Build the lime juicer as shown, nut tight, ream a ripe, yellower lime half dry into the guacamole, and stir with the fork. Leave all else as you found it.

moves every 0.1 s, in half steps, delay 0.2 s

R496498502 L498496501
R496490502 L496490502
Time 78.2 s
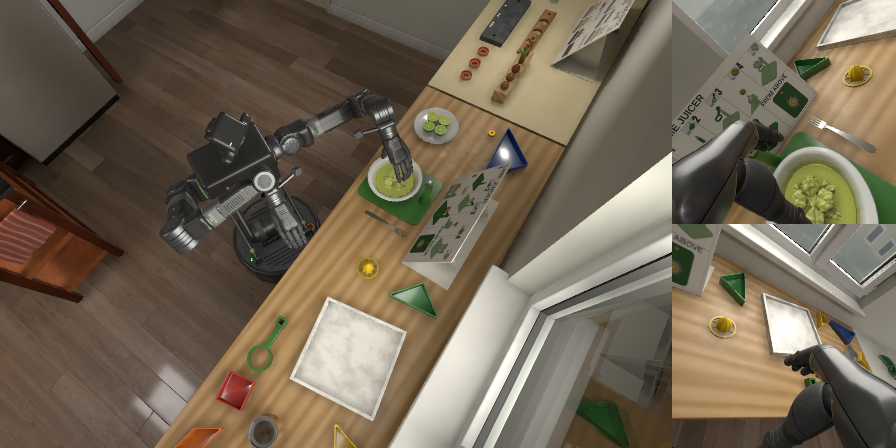C566 R448788378500600500550500413096t515488623i521606624m504606625r487607622l472604602e366755361 L533797437500600500450500587096t515512623i521394624m504394625r487393622l472396602e506799514

R495474504499500498500e501482506 L495474502499500498500e495476509
R493454505e499464512 L493454505e488448518
R493442505e498452514 L493440505e482418528
R495442502e500454515 L495440502e478402529
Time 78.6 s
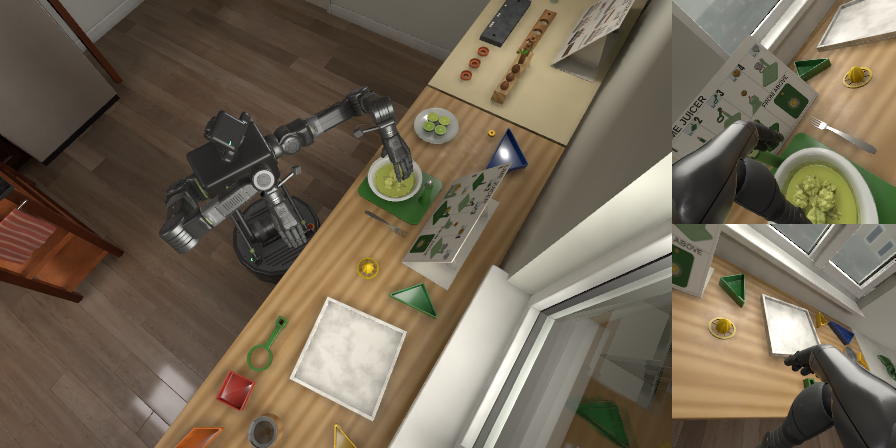C566 R448785378500600500550500413096t515488623i521606624m504606625r487607622l472604602e366754362 L533793437500600500450500587096t515512623i521394624m504394625r487393622l472396602e506796515

R499448498e500456515 L499446498e478406525
R500458496e500462511 L500456496e484422518
R502470495e501464506 L502468495e490442513
R500486496e502478504 L502484495500500500500e497466508
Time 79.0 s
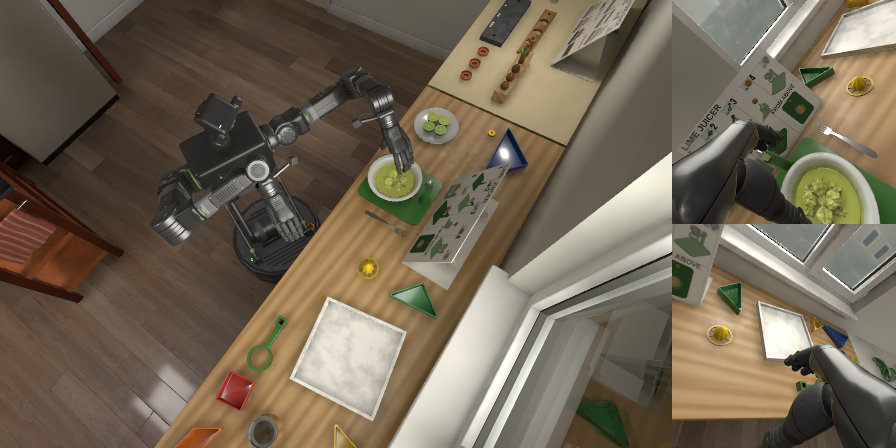C566 R447774379501600500550499413096t515488623i521606624m504606625r487607622l472604602e365744364 L532782438500600500450500587096t515512623i521394624m504394625r487393622l472396602e502777521

hold
R497502497501500502500
hold
hold
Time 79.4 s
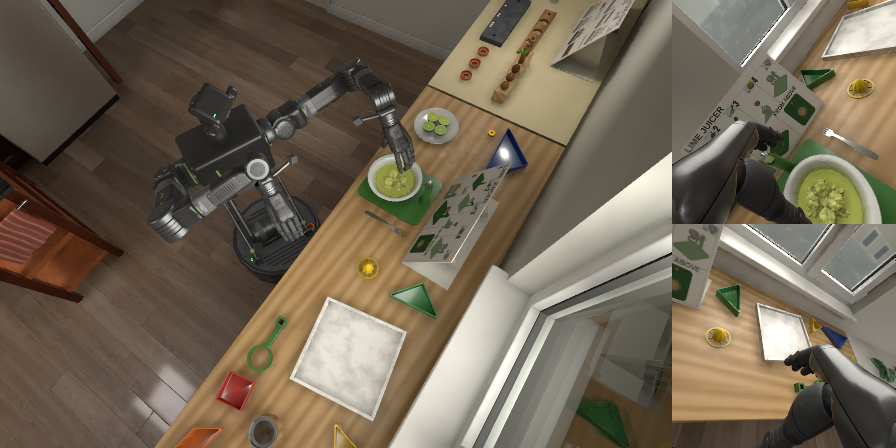C566 R447772378500600500550500413096t515488623i521606624m504606625r487607622l472604602e365740365 L533780437500600500450500587096t515512623i521394624m504394625r487393622l472396602e500769523

hold
hold
Li501500500r500505501
Lm501500500r500528499l501515506
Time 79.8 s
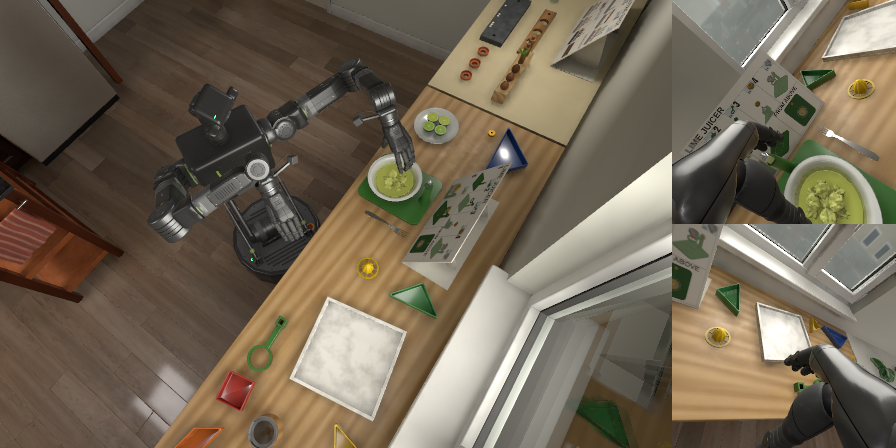C566 R447772378500600500550500413096t515488623i521606624m504606625r487607622l472604602e365740365 L533780437500600500450500587096t515512623i521394624m504394625r487393622l472396602e500769522

Li502500500m502500500r501560478l505546502
Lr502557452l507562477
Lr505531448l505545454
Lr502506469l503516459
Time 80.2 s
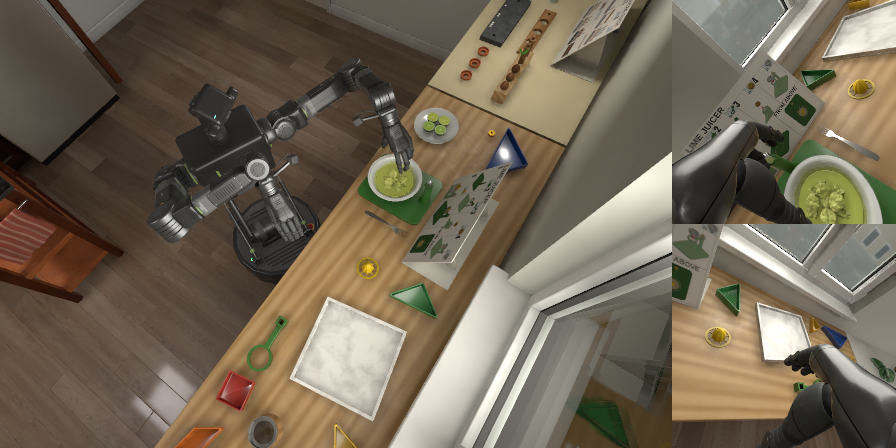C566 R447772378500600500550500413096t515488623i521606624m504606625r487607622l472604602e365740365 L533780437500600500450500587096t515512623i523395624m505394625r486443610l474431608e500769522

Lr500500490l501501482
Lr500500498l501499495
Ll501499497
Ri501500500r500495501 Lr500500499l501500498
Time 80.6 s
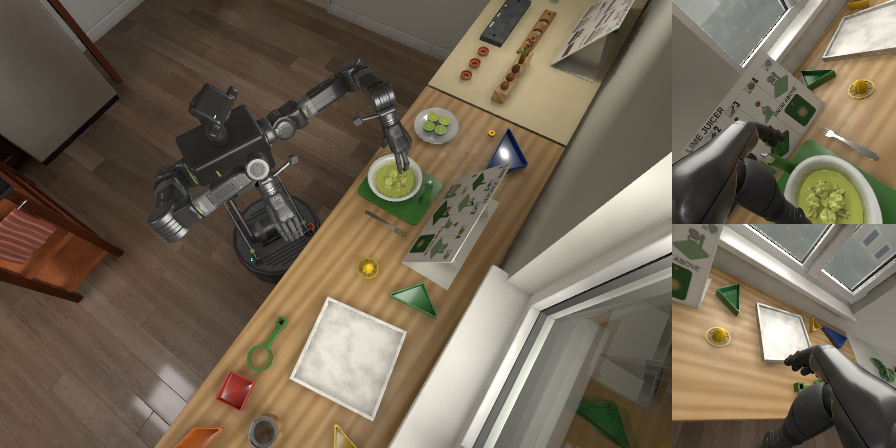C566 R447772378500600500550500413096t515488623i521606624m504606625r487607622l472604602e365740365 L533780437500600500450500587096t515512623i523394624m506394625r490460567l479461562e500769523

Rm501500500r500472499l501485506 Ll500500499
Ri502500500m502500500r501440477l505454502
Rr502443452l507438477
Rr506469449l506455454
Rr502493473l504484459
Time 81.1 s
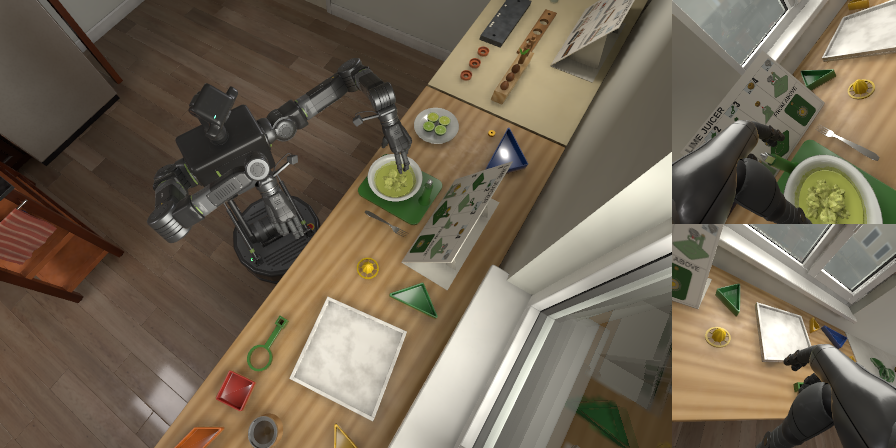C566 R447772378500600500550500413096t515488623i523605624m505606625r485556609l472569608e365740365 L533780437500600500450500587096t515512623i523394624m506394625r490460566l479461560e500769523

hold
Rr500501496l501500495
Rl501500498
L498498501
